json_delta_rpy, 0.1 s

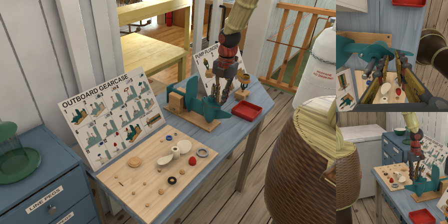R 538 -41 172, 0 0 -100, -94 -34 0, 18. Base. Camera -74 651 764, 67 -45 -60, -56 -83 0

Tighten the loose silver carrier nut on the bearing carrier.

{"arm": {"position": {"x": 0.2, "y": -0.1, "z": -3.8}, "rotation": {"roll": -0.1, "pitch": 0.1, "yaw": 4.4}}}
